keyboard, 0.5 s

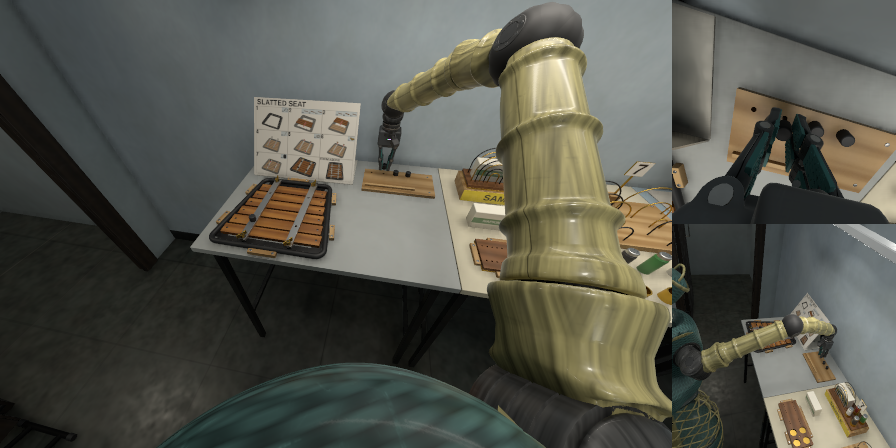R 199 533 880, 0 100 0, 98 0 -18, 18. Base. Head -18 45. Camera 592, 0 71 71, 100 0 0

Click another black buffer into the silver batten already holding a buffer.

> a73 r39 s65 x18
